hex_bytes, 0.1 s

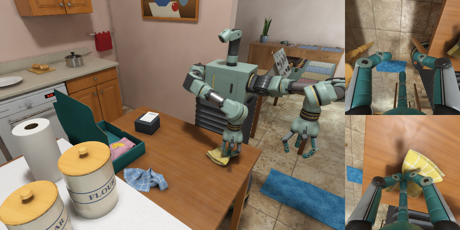R 273 664 769, 0 100 0, -69 0 72, 3, tips 0 -7 145, 9 7 147, -8 7 147. L 491 529 634, 0 100 0, -100 0 5, 55, tips 0 36 147, 31 -18 146, -31 -18 146. Base. Camera 710, -1 50 87, 100 1 0

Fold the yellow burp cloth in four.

8078347AC800800800FFF8008008008008008008008008008008008008008008009B1800800800800800800800800800800800800
